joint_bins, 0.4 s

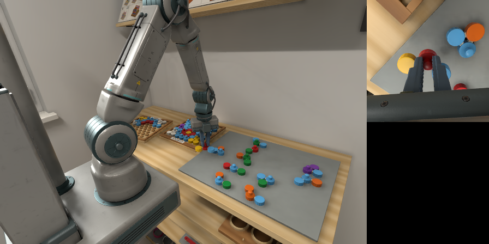R joints 10 30 12 126 -14 25 -39, 460 5 76, 0 1 -100, 78 -62 0, 13. Torso joints 540. Base. Camera -123 -471 524, 63 66 -41, 69 -72 -9

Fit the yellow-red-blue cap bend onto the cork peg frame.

70 132 119 107 142 144 202 1 128 128 128 128
